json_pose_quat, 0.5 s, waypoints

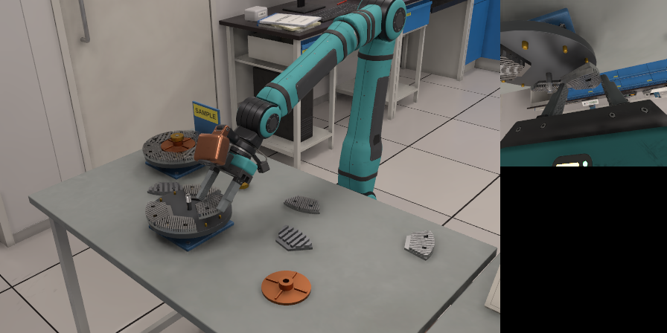R 638 -86 97, 70 -13 -70, 18 98 0, 62. Camera 1467 632 753, -72 -52 -46, -57 82 -4
{"arm": {"position": [0.638, -0.086, 0.097], "rotation": [0.387, 0.083, 0.918, -0.037], "gripper": 0.062}}

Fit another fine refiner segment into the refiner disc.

{"arm": {"position": [0.651, -0.080, 0.089], "rotation": [0.390, 0.077, 0.917, -0.032], "gripper": 0.051}}
